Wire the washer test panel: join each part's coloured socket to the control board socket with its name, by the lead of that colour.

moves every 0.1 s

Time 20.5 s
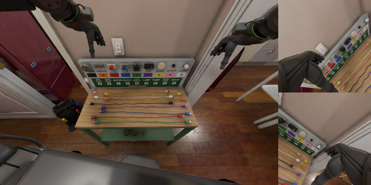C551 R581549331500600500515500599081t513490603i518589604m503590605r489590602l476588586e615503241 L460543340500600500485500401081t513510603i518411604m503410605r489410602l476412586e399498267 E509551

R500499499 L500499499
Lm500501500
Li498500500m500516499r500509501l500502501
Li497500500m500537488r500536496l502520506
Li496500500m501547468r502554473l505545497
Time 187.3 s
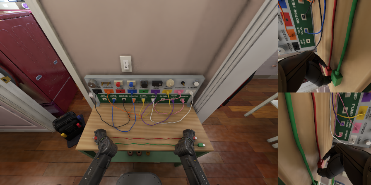C545 R590659301577564500500500600015t512520604i513559606m506536562r492534555l482533550e569622205 L432659302423564500500500400016t512481604i513441605m505464563r492466555l482468550e437624210 E500545

R500501499
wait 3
Rt500502500i500496499 Lt500498500
Rt500507500i500494499 Lt500492500i500506500
Rt500510500i500494500 Lt500490500i500510500
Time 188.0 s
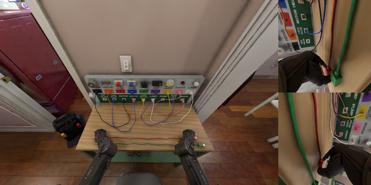C545 R590659301577564500500500600012t513522604i513556605m506536562r492534555l482533550e569622205 L432659302423564500500500400013t513479604i513441605m505464563r492466555l482468550e437624210 E500545

Rt500504500 Lt500496500i500510500
Lt500496500i500504500
Rt501502499i501495499 Lt500496499i500502499m500500499
Rt501508498i502491497m500500498r500500498l500500498 Lt501490497i501506498m500500498r500499498l500499499
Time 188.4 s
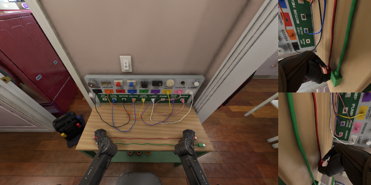C545 R590659301577564500500500600007t513525604i513554606m506536562r492534555l482533550e569622205 L432659302423564500500500400007t512475605i513447606m505464562r492466555l482468550e437624210 E500545

Rt501512496i502488496m500500497l501500498 Lt502487495i502510496m500500497r500500497l501500498
R500498500r500500497 L500499499t501488496i502511496
R498488500t501513496i501489496m500500497l501501498 L501494499t501488496i502513496m500500497r500500498l501500498
R496477501500499500500m500500497r500500498 L501487499500501500500r500500498l501500498
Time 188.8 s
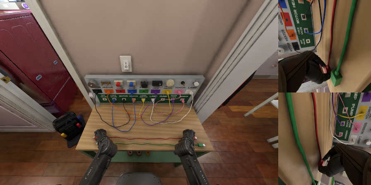C545 R590658301577564500500500600005t513527604i513552605m506536559r492534553l483533548e569622205 L432659302423564500500500400005t513473604i513447605m505463559r492466552l483467548e437624210 E500545

R488464505500495500500r500500498l500500498 L503478499500505500500m500500497r500500498
R478457510500491500500m500500497r500500498l500500498 L503472500501509500500r500500498l500500498e493496492
R466457519501485499500 L503469505501515500500e492496491
R457461526501482499500m500500497r500500498l500500498 L502469511501518501500m500500497r500500498l500500498
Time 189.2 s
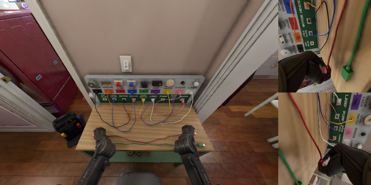C545 R584646305576564507491500600005t513527604i513552605m506536555r492534550l482534545e570622207 L433651303424564507491500400005t513473604i513447605m505463557r492466550l483467545e435623208 E500545

R451467531501479499500 L501471518501521501500
R448471534501479500500m500501498r500500498l500501498 L500474524501522501500
R446475535500478500500 L499478528501522501500m500499498r499499499l500499499
R445477535501478500500e498506540 L498481530501522501500
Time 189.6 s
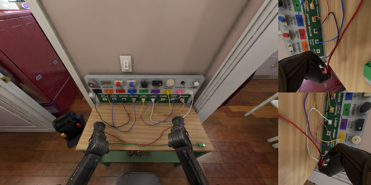C545 R567636316573563525468499595005t513527604i513552605m506537553r492534548l482534543e570625217 L434642310427563526467501405005t513473604i513447605m506463554r492466549l483467544e426621211 E500545

R444479533501478499500r499501499l500501499 L498483531501522501500
R443481532501478499500 L498484532501522500500
R441483530501478500500 L498485532501522500500r500499499l500499499
R439484528501478500500 L497486532501521500500
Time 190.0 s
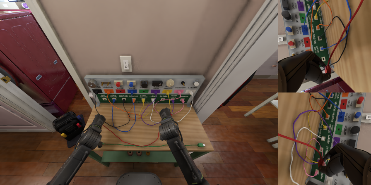C545 R548629327566562543446500584006t513527604i513552605m506537553r491535547l482535543e567627230 L433637322435562544445501417005t513473604i513447605m506462553r491465548l482466543e413617219 E500545

R438486525501478500500r500501499 L497487532501522500500
R437488523501478500500 L497487533501522500500
R436490521501477500500 L498489533501522500500
R435491519501477500500e491493540 L499491534501522501500
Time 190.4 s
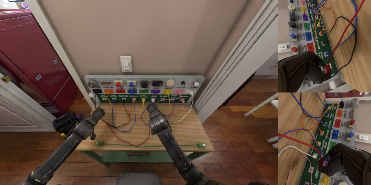C545 R527625336554561558427499568006t513527604i513552605m506537553r491535547l482535542e562626242 L433633333448561559426501433005t513473604i513447605m506462553r492465547l482465543e400610229 E500545

R434492517501477500500e497490544 L500497534500522501500
R434494515501478501500e501485550 L500503534500522500500
R435496514500478501500e501481552 L499510532501522500500
R435497514500478500500e497479551 L499516530501522500500
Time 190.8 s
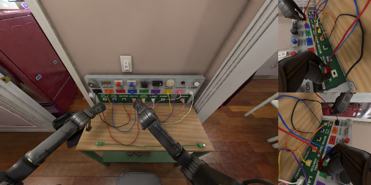C545 R504623342538560570412499548006t513527604i513552605m506537553r491535547l482535542e561622257 L434633345463561570411501454005t513473604i513447605m506462553r492465547l482465543e392600241 E500545

R435497514500478500500e488479545 L499520528501522500500
R437497514500478500500e480481538 L499522526500522500500
R449498513500482501500e480484528 L497518521500518500500
R462498510500486501500 L495513516501512500500
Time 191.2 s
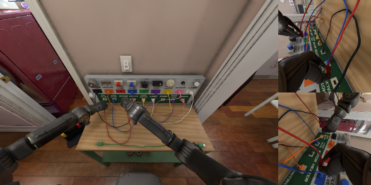C545 R483622347521560577403500526006t513527604i513552605m506537553r491535547l482535542e556616270 L435640354482560578403501477005t513473604i513447605m506462553r492465547l482465543e387587255 E500545

R473499508500490501500 L497510512501509500500e498449545
R477499507500492501500 L494507509501507501500e503448546
R478499507500492501500 L492506509500506501500
R478500512500491500500 L489507510500508501500
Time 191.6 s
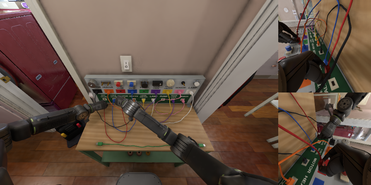C545 R474622350512560579401500516006t513527604i513552605m506537553r491535547l482535542e552613275 L433643359489559580401501486005t513473604i513447605m506462553r492465547l482465543e387572269 E500545

R476501520500488500500 L488509513500511501500
R479502527501488500500 L488508514499513501500e522483534
R488502528501490500500 L489507512499510502500e517494522
R496502521 L493505508499506501500
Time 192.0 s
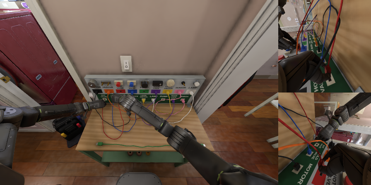C545 R466623358503559580400501503006t513527604i513552605m506537553r491535547l482535542e549607282 L430646363499559581400501498005t513473604i513447605m506462553r492465547l482465543e393565279 E500545

R500500511 L497502503499502501500
R501499504500499501500
R501499500 L501499498
hold
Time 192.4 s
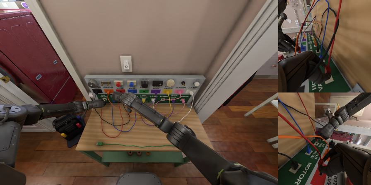C545 R466623361501559581400500501006t513527604i513552605m506537553r491535547l482535542e549605284 L428647365500559580400500500005t513473604i513447605m506462553r492465547l482465543e394565280 E500545

hold
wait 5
R502499498 L502499498
hold
hold
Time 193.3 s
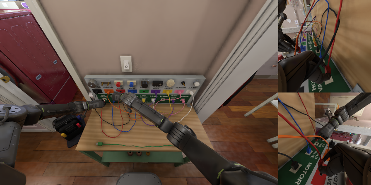C545 R466623361501559580400500501006t513527604i513552605m506537553r491535547l482535542e549605284 L429647364500560580400500500005t513473604i513447605m506462553r492465547l482465543e394565280 E500545

hold
R502498508 L501499504500500499500
R503498516499499500500 L501499508500500498500
R503498518 L501499510
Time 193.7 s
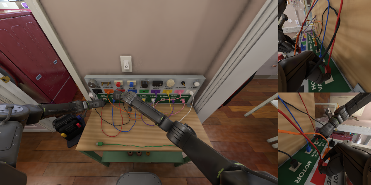C545 R466623364500560580400500500006t513527604i513552605m506537553r491535547l482535542e549603285 L429647366501560580400501500005t513473604i513447605m506462553r492465547l482465543e395566281 E500545

R503499513 L501499508e506507505
R502499508 L501499506500499499500
R501499505 L501499504
R501498504 L501498505
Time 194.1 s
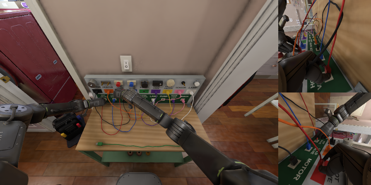C545 R467623367500560580400500500005t513527604i513552605m506537553r491535547l482535542e548601287 L429647368501560580400503499005t513473604i513447605m506462553r492465547l482465543e396567282 E500545

R501499505e499492506 L501499505
Re500492506
hold
R502500502
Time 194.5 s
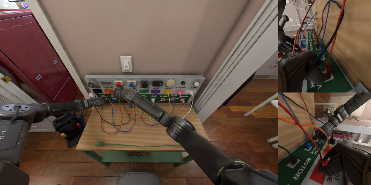C545 R466622368500560580400500500005t513527604i513552605m506537553r491535547l482535542e548599289 L429647370501560580400503499005t513473604i513447605m506462553r492465547l482465543e398568284 E500545

hold
hold
R502500504t501518494i503483494r500501500l500500501 L500499503t502481494i503518493r500499500
R502500506t502522491i504479491 L500498505t502478491i504522490
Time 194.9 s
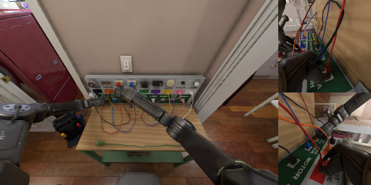C545 R467622369500560580400500500005t513527604i513552605m506537553r492536547l482535543e548599289 L429647370501560580400503499005t513472604i513447605m506462553r492464547l482465543e398568284 E500545

R502500508t502523491 L500498508t502477491i504523490
R502500508i504478491 L501498509
Rt501521492
hold
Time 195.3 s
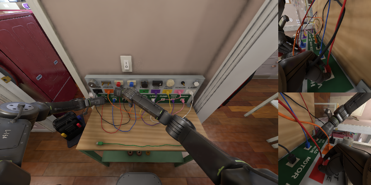C545 R466622371500560580400500500004t515528604i514552605m506537553r492536547l481535543e547598291 L429647372501560580400503500004t514472604i513448605m506462553r492464547l482465543e399568286 E500545

hold
R502501503t499517494i502483494 L500500503t501483494i503517494
R502501500t500506498i501494498 L500500500t500494498i501506498
R502501499t500499500i500501500 L500500499t500501500i500499500
